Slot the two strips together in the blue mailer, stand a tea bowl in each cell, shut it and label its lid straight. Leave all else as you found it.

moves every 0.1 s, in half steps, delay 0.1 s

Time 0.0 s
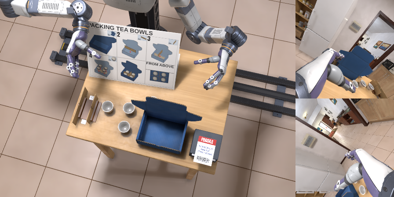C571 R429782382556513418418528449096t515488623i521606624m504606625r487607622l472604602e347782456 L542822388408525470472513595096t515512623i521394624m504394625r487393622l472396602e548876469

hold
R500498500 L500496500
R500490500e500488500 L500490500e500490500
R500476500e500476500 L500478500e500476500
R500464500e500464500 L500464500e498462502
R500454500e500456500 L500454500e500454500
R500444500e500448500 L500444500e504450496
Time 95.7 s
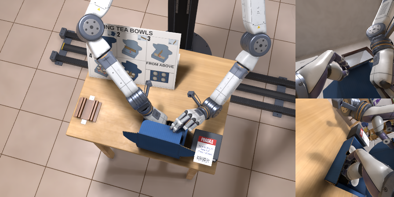C571 R493858343482597484593511465001t515537624i523553625m506553624r490543556l478542551e435766411 L512821328424507435508600500000t515461624i524448626m507447624r490457556l478458550e596805412

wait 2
Rt500511496i500496498m500496498 Lt500491497i499505498m499504498
Rt500499500i500499500m500499500 Lt500501500i500501500m500501500
Rt500498500i500502500m500502500 Lt500502500i500498500m500498500
Rt500496500i500504500m500505500 Lt499504500i500496500m501496500
Ri500504500 Lt500509500i500487500m500490500r500501502l500501501
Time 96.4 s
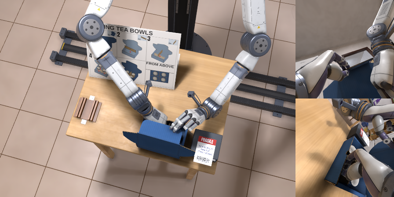C571 R493858343482597484593511465005t515534624i523554625m506554624r490543556l478542551e435766411 L512821328424506435508600500002t515463624i525446626m507445624r490457556l478458550e597805412

Lt500507500i500485499m500489500r500503503l501503503
Rt500501500i500503500m500502500r500499502l500499502 Li499489498m499490500r500502506l500502504
Rt500501500i500503500m500502501r500498506l500499503 L498500500i498494498m499494501r500501504l501502506
R500488500m500502501r500498504l501497504 L508500508t500501500i498499499m499498501r500500503
R500466500r500497504l501499505 L526500522500500498500m499500501r500500502l501500504
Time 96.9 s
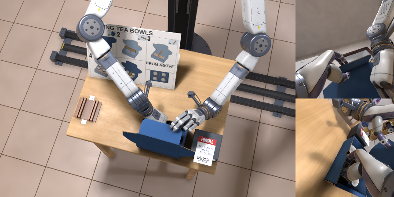C571 R493858343482597484593512465011t515533624i523559625m506559624r490542558l478541553e435766411 L512821328424507435508600501025t515470624i524430625m507431625r490460561l478460555e596805412

R499436504r500498504 L545500537502500498500i500503500m499502500r500500502l500500502
R501410513 L559496546i500505500m500503499r500500502l500500502
R491400529501508496500l500500502e451418516 L558486536513498497500i500505500m500504499r500500502
R473406547504518491500r500500502e433414532 L544470506530496493500i500504501r500500502
R453416563507530485500e421420548 L526454475545496490500i501502501m500502500r500500502e551486512
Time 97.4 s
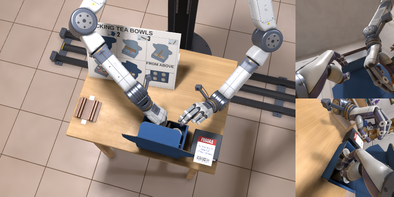C571 R492843345482597484593511464012t515533624i523560625m506560625r490539564l479540558e429755412 L522820335425510435510599504023t515471624i523433624m506433625r490460564l479461559e611806418

R443422571508534481500r500501501l500500501e414430564 L515450460552496487500e557464501
R439426568509538479500r500501501e416442573 L514452456555494486500
R441432562509540477500e418456582 L515452454557494484500
R449442544509538479500e437472570 L509458461553496485500
R462460522506532481500e458484550 L505472470541500489500e440572538
